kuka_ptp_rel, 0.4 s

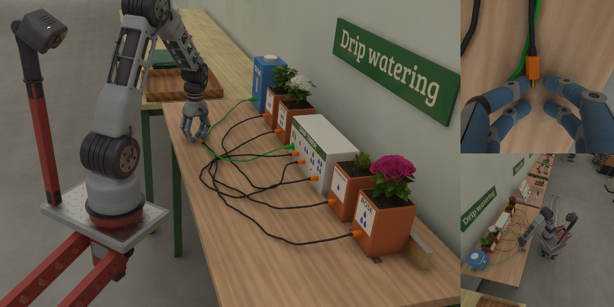R joints -6 24 117 -2 41 -147, 776 39 16, -2 -3 -100, -90 44 0, 14, tips 18 -15 147, 18 15 147, -18 15 147, -18 -16 147. Torso joints 329. Base. Camera -491 -859 777, 76 45 -47, 52 -85 4

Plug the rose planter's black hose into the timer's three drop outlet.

GRIP(0.0)
SET_thumb({thumb_x 0.0, thumb_y 6.1, thumb_z 0.1})
SET_index({index_x 0.0, index_y -6.2, index_z 0.1})
SET_middle({middle_x 0.0, middle_y -5.4, middle_z -0.2})
SET_ring({ring_x 0.0, ring_y 6.0, ring_z -0.1})
